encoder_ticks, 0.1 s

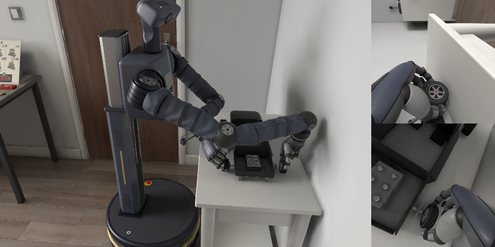R joints 68 16 -55 48 71 -96 -63, 621 -172 44, -11 -41 -91, -5 91 -40, 33, tips 15 14 124, 16 78 125, 6 45 62, -10 42 56, -22 42 51. L joints 49 0 -94 109 -3 -74 5, 384 -191 33, 75 3 -66, -4 100 0, 33, tips 15 -14 124, 15 -78 125, 6 -45 62, -10 -42 56, -22 -42 51. Torso joints 570. Base. Camera 365 -1153 758, -13 86 -49, 99 15 0
2826,2231,1419,2598,2851,953,1326,33,15,14,124,16,78,125,6,45,62,-10,42,56,-22,42,51,2601,2050,984,3293,2008,1204,2103,33,15,-14,124,15,-78,125,6,-45,62,-10,-42,56,-22,-42,51,570,0,0,2048

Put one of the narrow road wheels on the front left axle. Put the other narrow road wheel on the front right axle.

2825,2228,1419,2589,2849,958,1326,18,17,36,120,18,56,120,6,44,63,-11,42,56,-22,42,50,2601,2050,984,3293,2008,1204,2103,18,16,-36,121,17,-55,120,6,-45,62,-10,-42,56,-22,-42,51,570,0,0,2048
